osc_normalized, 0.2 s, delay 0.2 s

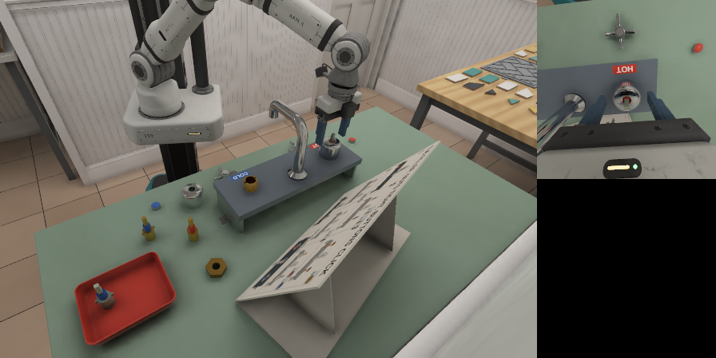R 462 501 955, 0 0 -100, -42 91 0, 74. Camera 1096 201 1414, -72 15 -68, 16 99 5

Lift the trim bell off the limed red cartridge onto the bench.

[0.001, 0.000, -0.093, 0.000, 0.000, 0.000, -0.34]
